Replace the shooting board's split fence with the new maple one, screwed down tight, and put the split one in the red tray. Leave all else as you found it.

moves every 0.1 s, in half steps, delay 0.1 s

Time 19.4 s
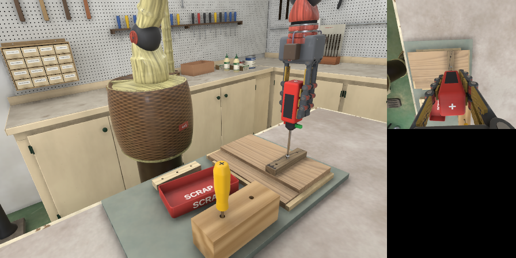C524 R563553397498600498558500418041e502421455

R494506501
hold
hold
hold
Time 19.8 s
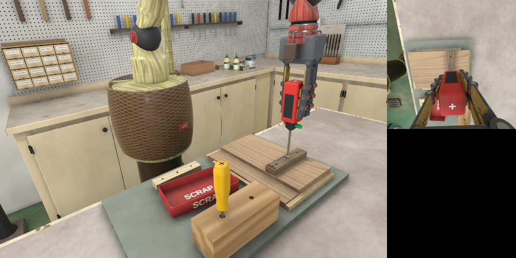C524 R563553397498600498558500418041e502421455

hold
hold
R494498501
R494488501
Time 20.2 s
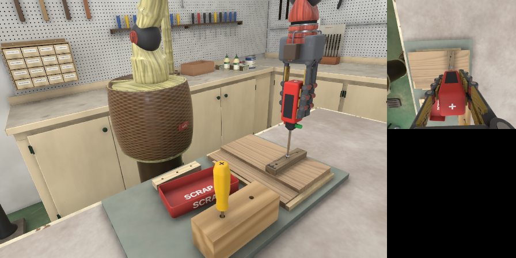C524 R563553397498600498558500418041e502421455

R494474501
R491462495
R476460476
R455466451
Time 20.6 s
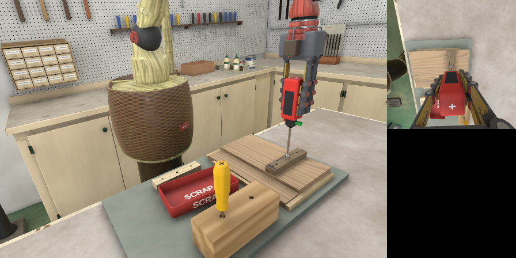C524 R563550397498600498558499418041e500419457

R436478426
R428486411
R424490406
R423490407499502502500
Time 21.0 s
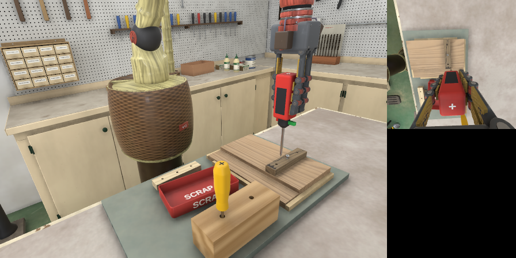C524 R552546384499600498558499418041e495419451

R423488410
R424490413
R428488417
R436490426
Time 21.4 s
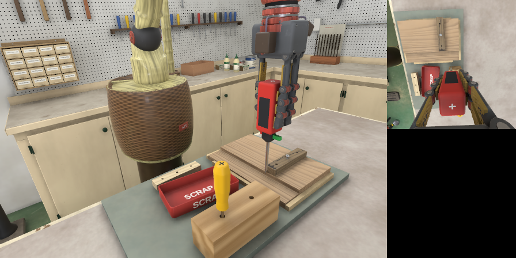C524 R537545364499600499557500418041e488422442

R454498445
R472508467
R486512489
R497508500
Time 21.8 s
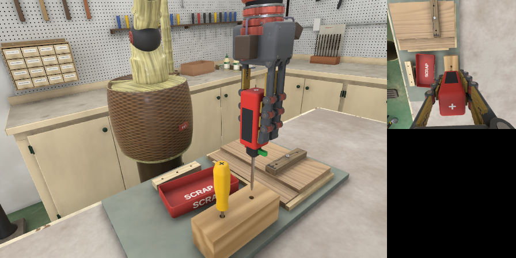C524 R527546351499600499557500418041e484426435

R499502504
hold
hold
hold
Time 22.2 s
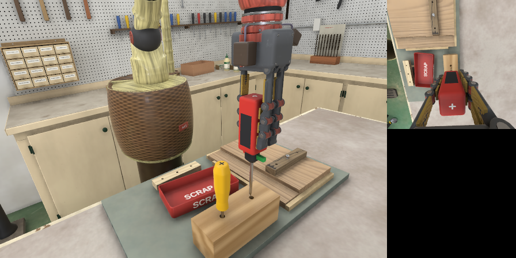C524 R527548351499600498557499418041e484427434

hold
hold
R502494507
R504494508
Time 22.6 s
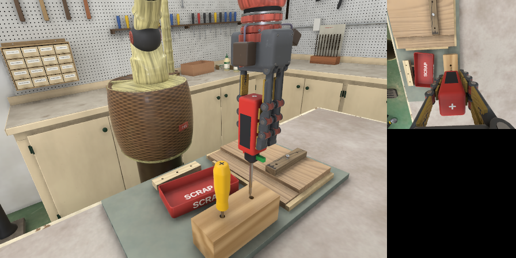C524 R526548351499600498557499418041e484427434

hold
hold
hold
R502498507
R506502512
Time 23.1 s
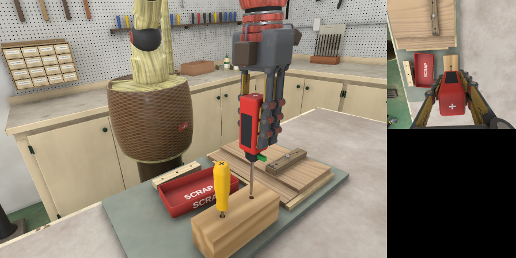C524 R527548351499600498557499418041e485427435

R506510512
R502516507
R499532502
R499546502
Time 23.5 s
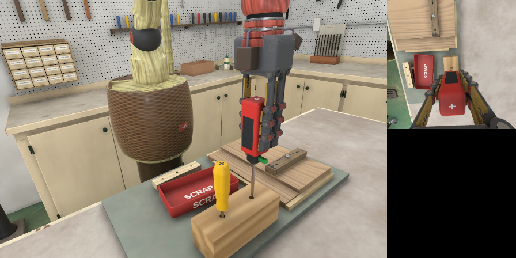C524 R528550353498600498557499418041e485428434

R499558504
R500556503
R501540506
R501520506
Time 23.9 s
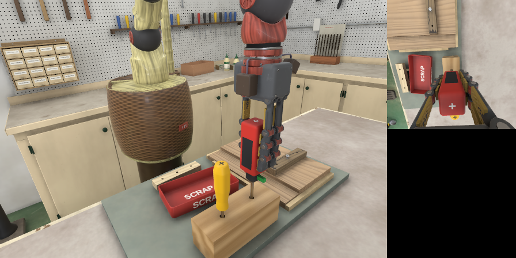C524 R528562352498600498557500418041e487433431

R501504506
R501502506
R501502506
hold
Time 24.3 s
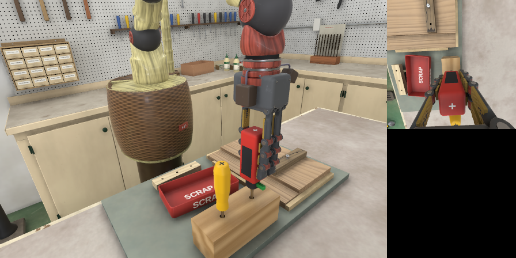C524 R528565352498600497557499418041e488434430

hold
hold
R499494504500500500500
hold
hold
